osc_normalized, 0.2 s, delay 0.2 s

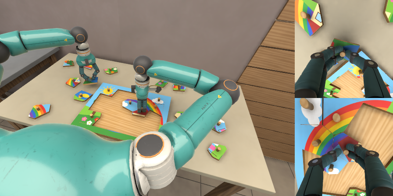R 424 -176 800, 0 -1 -100, -99 -14 0, 12, tips 0 -14 145, 12 13 147, -12 17 146. L 584 123 824, 0 0 -100, 50 -87 0, 3, tips 0 11 146, 12 -10 147, -12 -7 147. Base. Camera -40 -210 1325, 71 1 -70, 7 -100 6

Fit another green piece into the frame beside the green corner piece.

[0.070, -0.070, 0.074, 0.000, 0.000, 0.000, 0.51, 0.000, 0.000, 0.000, 0.000, -0.008, 0.000, 0.000, 0.000, 0.000, -0.286, -0.162, 0.013, 0.001, -0.007, -0.141, 0.99, 0.000, 0.000, 0.000, 0.000, 0.007, 0.001, 0.000, 0.000, 0.000, 0.000, 0.000, 0.000]
